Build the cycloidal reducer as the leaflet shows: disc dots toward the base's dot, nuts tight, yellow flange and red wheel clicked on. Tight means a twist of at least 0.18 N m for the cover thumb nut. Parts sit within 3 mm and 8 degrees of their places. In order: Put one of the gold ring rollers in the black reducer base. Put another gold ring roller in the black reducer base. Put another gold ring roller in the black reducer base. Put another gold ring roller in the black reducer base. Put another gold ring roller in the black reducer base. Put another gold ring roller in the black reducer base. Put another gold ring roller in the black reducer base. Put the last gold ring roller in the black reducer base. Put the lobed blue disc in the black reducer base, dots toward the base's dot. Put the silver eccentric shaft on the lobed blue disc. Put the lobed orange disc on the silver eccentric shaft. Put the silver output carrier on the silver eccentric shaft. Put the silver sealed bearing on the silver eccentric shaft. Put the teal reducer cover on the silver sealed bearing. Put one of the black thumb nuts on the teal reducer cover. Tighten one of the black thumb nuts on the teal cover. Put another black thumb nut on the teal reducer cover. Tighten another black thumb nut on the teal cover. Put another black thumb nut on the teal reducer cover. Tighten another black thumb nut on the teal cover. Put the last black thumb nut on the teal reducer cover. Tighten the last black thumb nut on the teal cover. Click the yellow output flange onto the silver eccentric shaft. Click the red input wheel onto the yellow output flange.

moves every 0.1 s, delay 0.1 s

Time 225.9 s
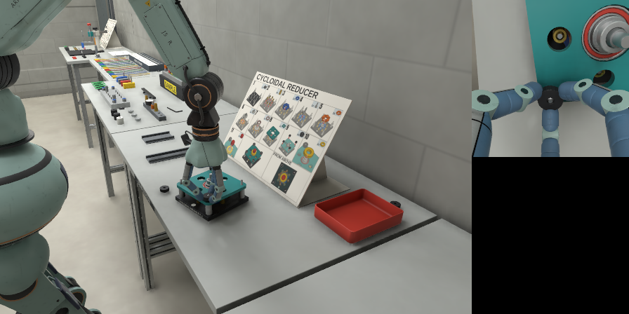C524 R483609435499600500600501504020t500482646i516509645m485509645e434475442

R500498500500558500500
R500498500499559500500
R500499500499558500500
R500499500500554500500
R500498500500534500500
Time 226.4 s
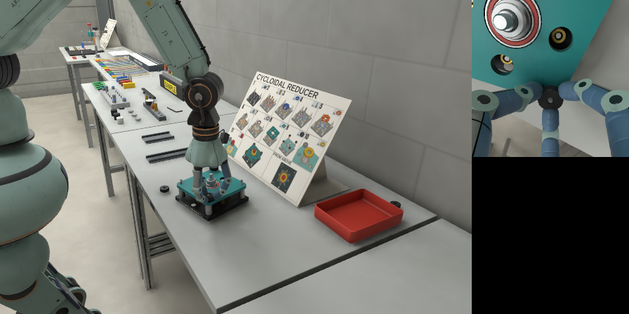C524 R483609435499600500548500413020t500482646i516509645m485509645e434475442

R500498500500512500500
Ri483491490m516488490
hold
hold
hold
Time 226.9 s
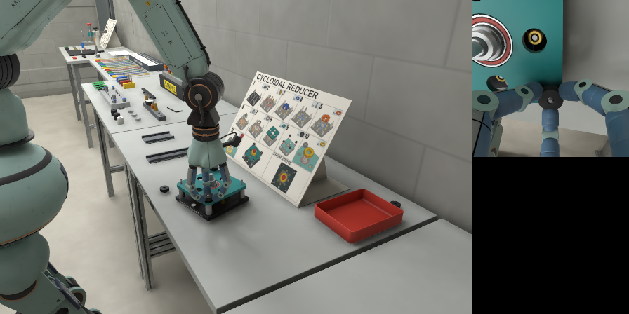C524 R483608435499600501520501402020t500482646i516509645m485509646e434475442

R500498500
R500497500
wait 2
R500497500500499500500t500511495i487493493m513492493
R500497500500496500500t500504498i496497498m504497498
R500497500500488499500t500499500i501500500m499500500
R500497500500479499500t500497500i503501500m498502500
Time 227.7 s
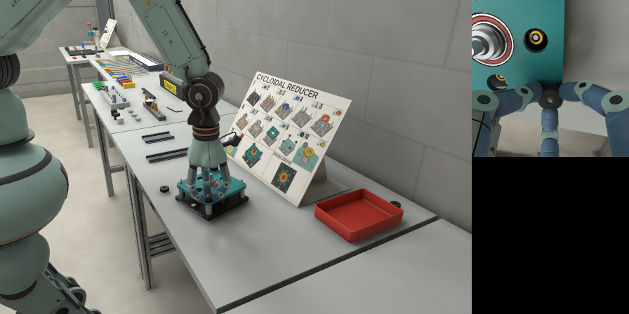C524 R483608435499600501523501403021t500482646i516509645m484509646e434475442

R500498500500465500500t500495500i505502500m497503500
R500499500500451501500
R500500500500445500500i502501500
R499500500500444500500t500498500m498501500
R499500500500444500500i501501501
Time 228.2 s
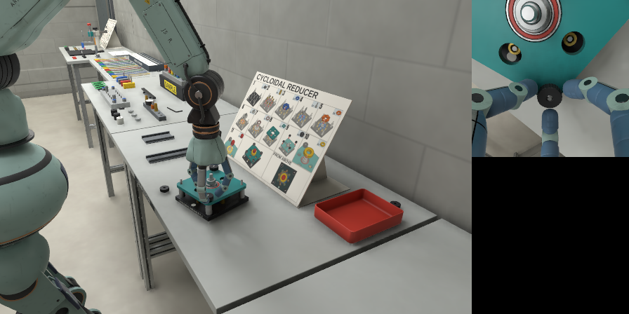C524 R484607435500600500582500442031t500476647i520512646m480511646e434475442

R500500500501444500500m499501500
R500500500500444501500t500499500i502501501m499501500
R500500500500444500500
R500500500500445500500
R500500500500448500500
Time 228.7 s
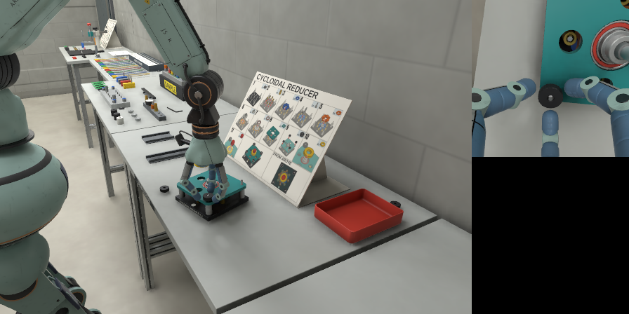C524 R483607435499600500590500543034t500475647i522512647m478512646e434475442

R500500500500468500500
R500500500500488500500
hold
hold
hold
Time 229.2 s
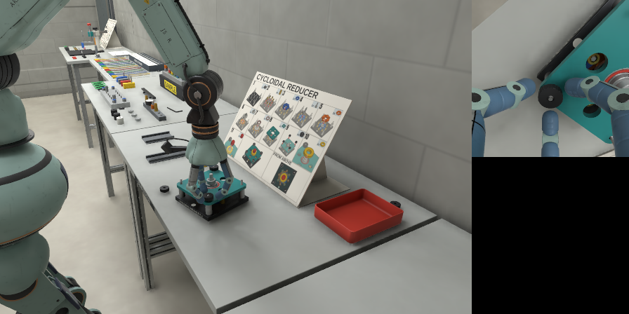C524 R483607435499600500558500582035t500475647i522513647m478512646e434475442

hold
R501501500
R501502500
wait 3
R499500501500501500500t500505500i496498500m504498500
R499501501500503500500
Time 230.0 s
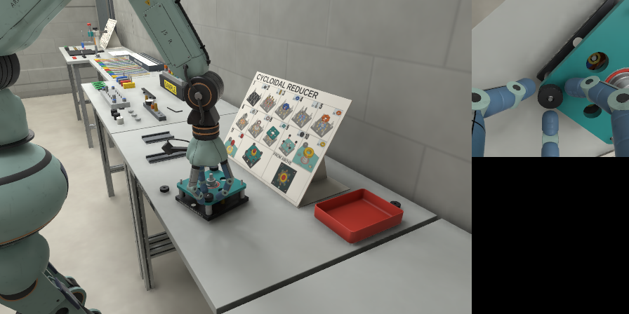C524 R483608435500600500558500582035t500475647i522513647m478512646e434475442

R499501500500509500500t500505500i496498500
R500500500500517500500t500505500i496497500m504498500
R500500500500532500500t500501500i499499500m501500500
R500500500500545500500t500507497i491495496m509495496
R500500500500550500500t500513493i483491490m516490490
